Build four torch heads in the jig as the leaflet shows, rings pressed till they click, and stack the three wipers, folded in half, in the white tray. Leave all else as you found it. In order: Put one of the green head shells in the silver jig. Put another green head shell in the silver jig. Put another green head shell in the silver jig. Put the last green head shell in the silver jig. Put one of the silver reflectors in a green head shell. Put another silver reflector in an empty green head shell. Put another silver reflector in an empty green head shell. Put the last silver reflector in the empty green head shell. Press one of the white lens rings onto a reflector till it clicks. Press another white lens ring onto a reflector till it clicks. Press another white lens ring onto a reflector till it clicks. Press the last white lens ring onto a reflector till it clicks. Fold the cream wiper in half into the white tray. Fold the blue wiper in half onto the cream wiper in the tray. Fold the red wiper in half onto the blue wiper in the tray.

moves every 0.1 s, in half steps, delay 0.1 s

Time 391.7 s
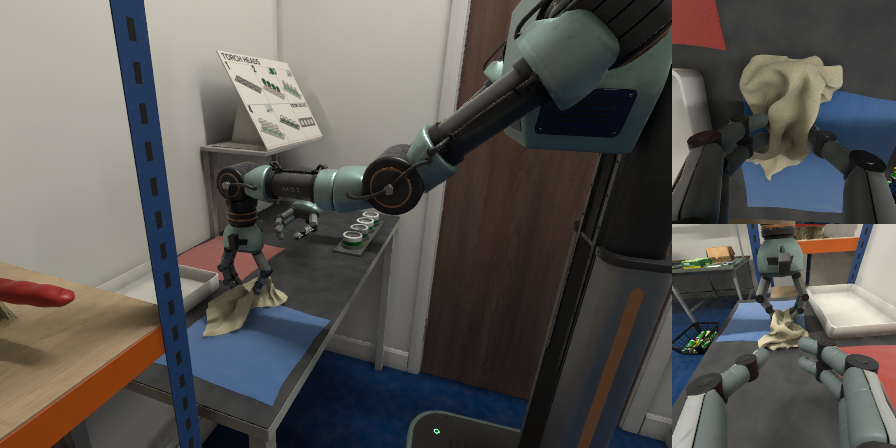C520 R473588473464534413408500538030t500476645i512523646m488523647e564538499 L454600427499600501594501466034t500528646i512476647m488479647e527532395

L502462501t500495500i500505500m500505500
L502462501t500495500i500505500m500505500
L502462501t500495500i500505500m500505500
L501460502502500501500t500495500i500506500m500505500
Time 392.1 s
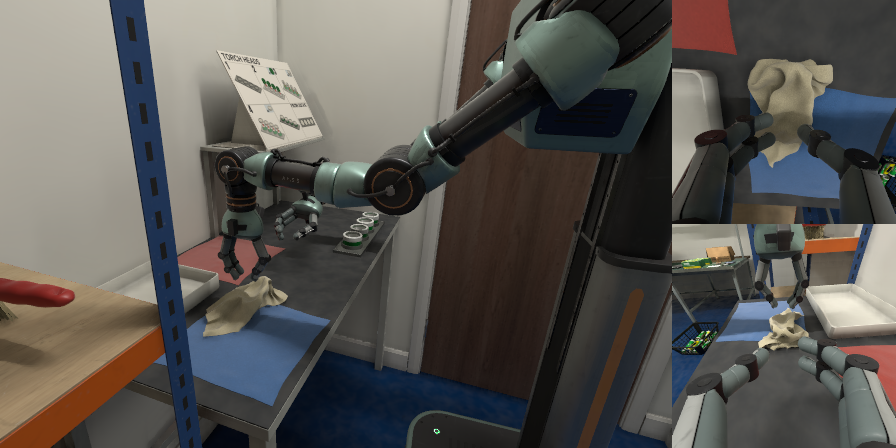C520 R473588473464534413408500538030t500476645i512523646m488523647e564538499 L454593427499600501594501466022t500522646i512481647m488484647e528532395

L500458506t500495500i500506500m500505500
L502456509504500501500t500495500i500506500m500505500
L501456511504500501500t500495500i500506500m500505500
L501456511504500499500t500495500i500506500m500505500
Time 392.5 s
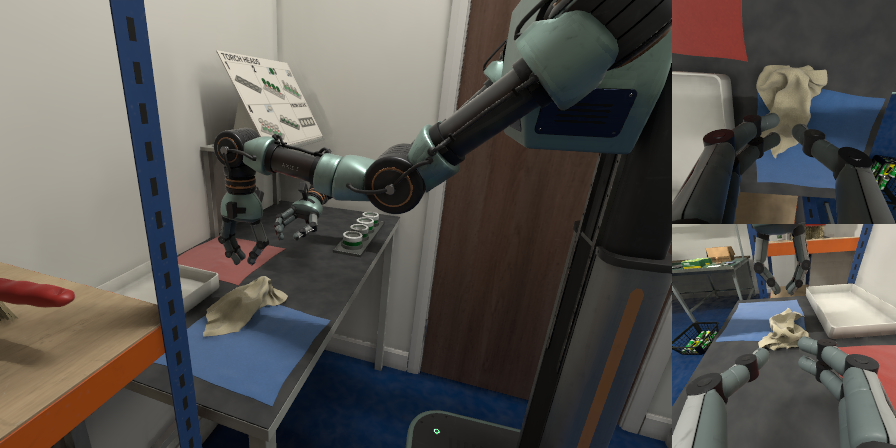C520 R473588473464534413408500538030t500476645i512523646m488523647e564538499 L454584429498600503594503466010t500516646i512488647m488490647e528532396

L499454512504500499500t500495500i500506500m500505500
L499454512506500500500t500495500i500506500m500504500
L501456511t500495500
L501454511504500501500t500495500
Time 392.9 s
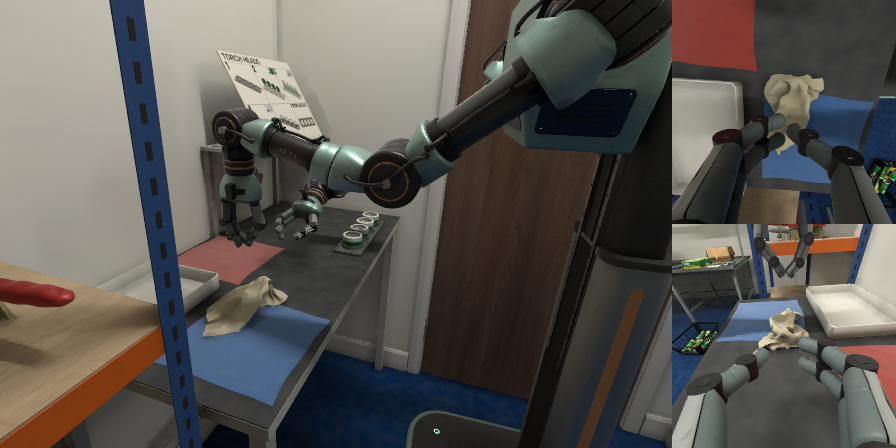C520 R473588473464534413408500538030t500476645i512523646m488523647e564538499 L453574432498600507594504466000t500511646i512494647m488495647e527530398

L499454510504500501500t500497499i500503499m500503499
L499456510506500500500t500487494i500511495m500511495
L501458511t500478487i500518490m500518490
L500464508504500499500t500473482i500522487m500522487
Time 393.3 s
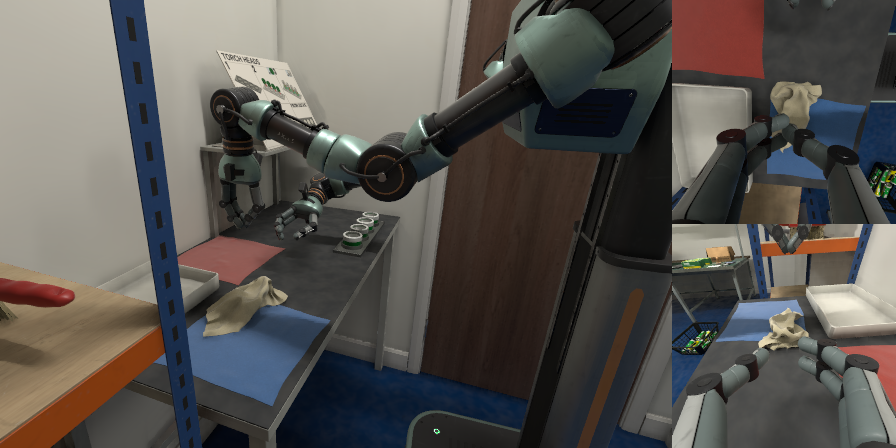C520 R473588473464534413408500538030t500476645i512523646m488523647e564538499 L453565435498599510594505466000t500505644i512498646m488498646e525527399

L500470506t500476484i500519488m500519488
L501480504502500501500m500519489
L503488503
hold
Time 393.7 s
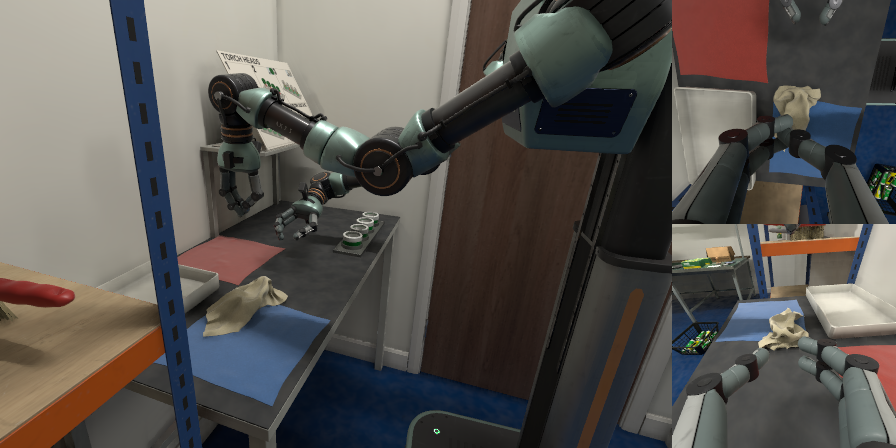C520 R473588473464534413408500538030t500476645i512523646m488523647e564538499 L452560437498599512594506467000t500501642i512501644m488501644e524525400

L502496499
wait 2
L501504496t500483489i500514492m500514492
L502512494t500504500i500492501m500492501
L505526491498500499500t500537505i500464505m500464505
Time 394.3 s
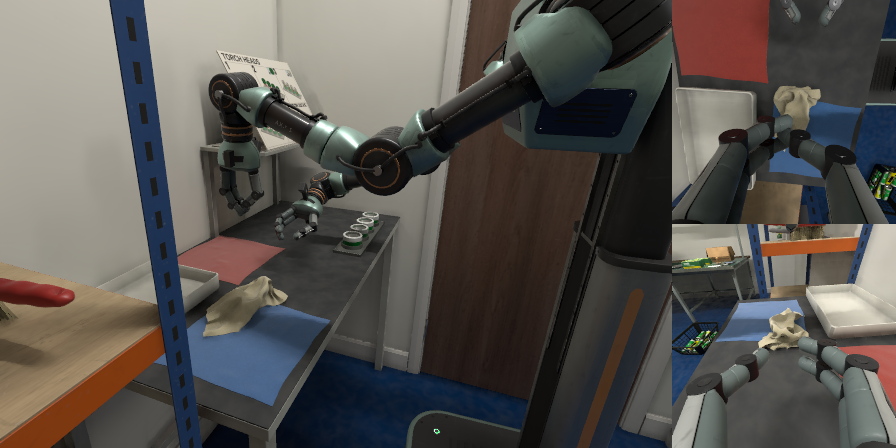C520 R473588473464534413408500538030t500476645i512523646m488523647e564538499 L452560436498599512594506467000t500501642i512501644m488501644e524525400

L505538489496500499500t500552504i500449503m500449503
L506550485494500500500i500456502m500456502
L507558483494500500500t500528498i500470497m500470497
L507562483494500500500
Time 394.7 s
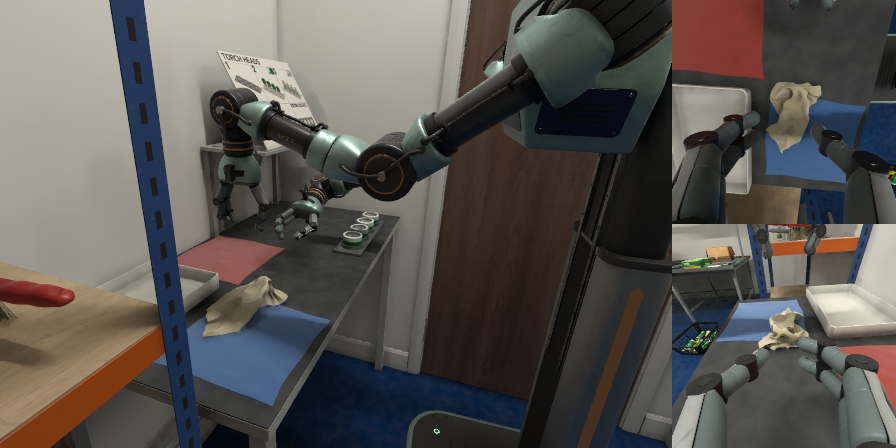C520 R473588473464534413408500538030t500476645i512523646m488523647e564538499 L453568434499600509594504466068t500545648i512459649m488459649e526528399

L505562481494500500500t500505499
L505564481496500501500
L505564481496500501500
L506560485496500501500i500499500m500499500
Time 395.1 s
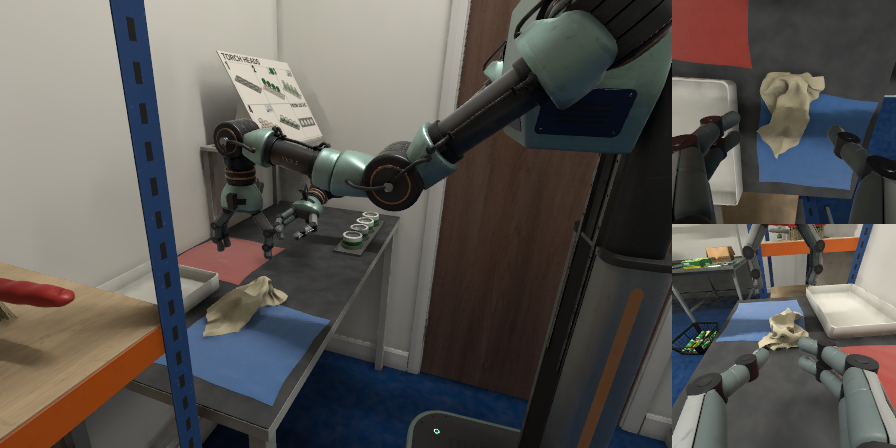C520 R473588473464534413408500538030t500476645i512523646m488523647e564538499 L454582430499600505594503466093t500556646i512446646m488446646e528531397

L506556487496500501500
L505552489496500501500
L504546493
L503540495
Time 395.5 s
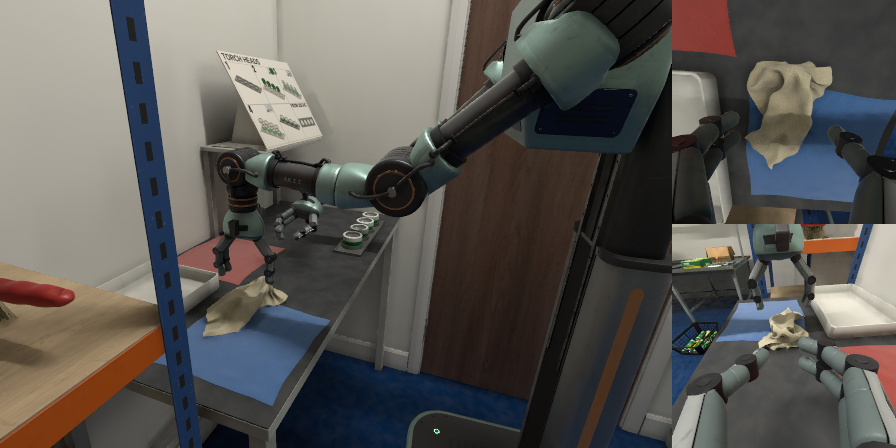C520 R473588473464534413408500538030t500476645i512523646m488523647e564538499 L455595428499600501594501466094t500556646i512445646m488445646e529533395

L501536496500500500500
L501536496
L503532497500500500500
L503528497
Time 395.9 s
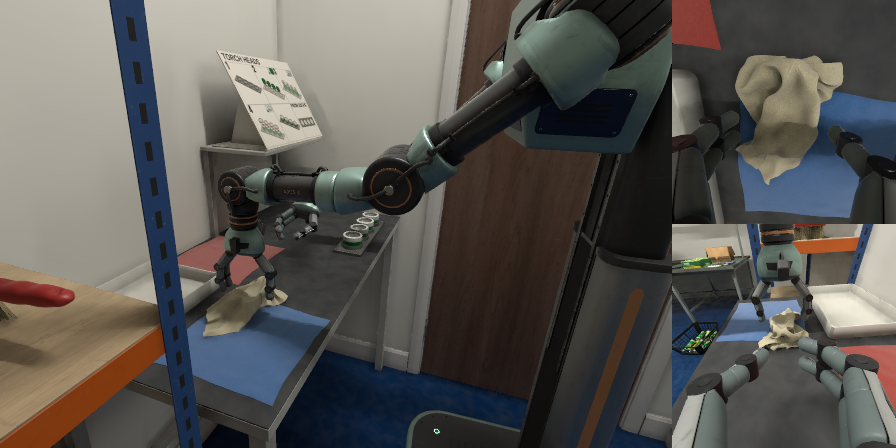C520 R473588473464534413408500538030t500476645i512523646m488523647e564538499 L454604427499600500594501466094t500556646i512445646m488445646e527532395

L502522499
L502516499
L502510499500500500500
hold
